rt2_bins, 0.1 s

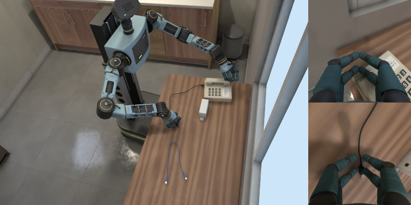R 425 -285 19, 17 29 -94, 58 74 33, 12, tips 19 -14 131, 19 14 131, -19 14 131, -19 -14 131. L 695 103 87, 66 -25 -71, -35 -94 1, 0, tips 19 5 130, 19 -8 130, -19 -8 131, -19 4 127. Base. Camera 830 -1070 1422, -33 50 -80, 91 40 -13

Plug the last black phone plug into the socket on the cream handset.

0 129 131 128 120 133 128 228 128 128 128 128 128 128 128 128 128 128 128 128 128 128 128 128 128 128 255 128 128 128 128 128 128 128 128 128 128 128 128 128 128 128
